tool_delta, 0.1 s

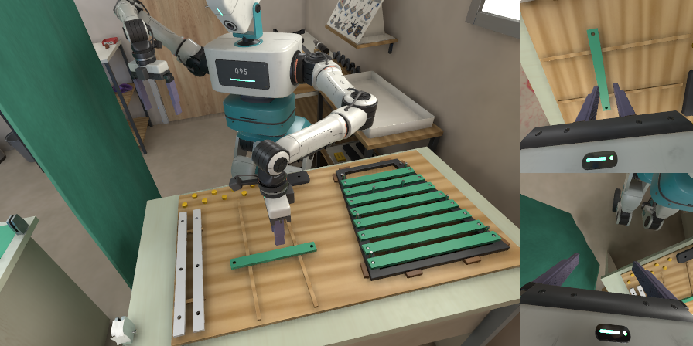R -396 458 956, 0 100 0, 91 0 -42, 128. L -14 627 494, 0 100 1, -17 -1 99, 34. Base. Camera 724, -6 64 77, 100 10 0

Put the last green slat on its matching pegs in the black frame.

R500500500500500500500 L517489513501500500500 B500500500
